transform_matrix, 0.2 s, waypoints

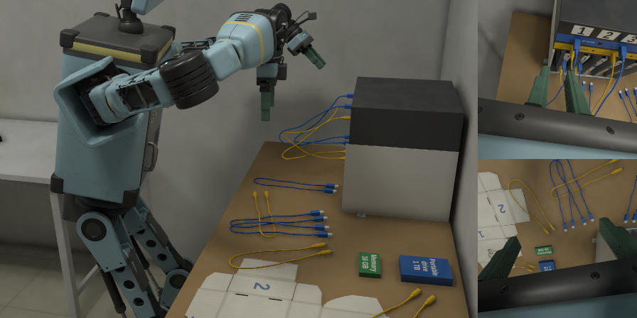R 415 -210 1208, -1 -1 -100, 10 100 -1, 110. L 590 261 1210, 68 -20 -70, -29 -96 -1, 22. Base. Camera 406 -1545 1632, -5 92 -39, 100 4 -2
right matrix: -0.995 0.098 -0.008 0.415 0.098 0.995 -0.010 -0.210 0.007 -0.011 -1.000 1.208; gripper: 0.110
left matrix: 0.671 -0.293 0.681 0.590 -0.209 -0.956 -0.205 0.261 0.712 -0.005 -0.703 1.210; gripper: 0.022
base: 0.000 0.000 0.000

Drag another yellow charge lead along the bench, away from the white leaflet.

right matrix: -0.995 0.098 -0.007 0.415 0.098 0.995 -0.010 -0.210 0.006 -0.011 -1.000 1.208
left matrix: 0.673 -0.287 0.682 0.590 -0.204 -0.958 -0.201 0.262 0.711 -0.004 -0.703 1.210
base: 0.016 -0.053 0.072
